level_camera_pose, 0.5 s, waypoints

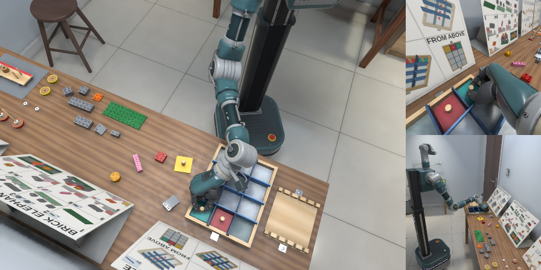R 27 866 195, -1 87 -50, -100 -5 -7, 2, tips 16 34 124, 16 58 126, 7 45 62, -10 43 56, -22 42 51. Base. Camera 901, 3 89 46, 100 -3 0
R507716299499587450400495493002t500500500i500500500m500500500r500500500l500500500 B500500500

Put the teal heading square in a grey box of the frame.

R507717299499587450400495493000t501509497i501490497
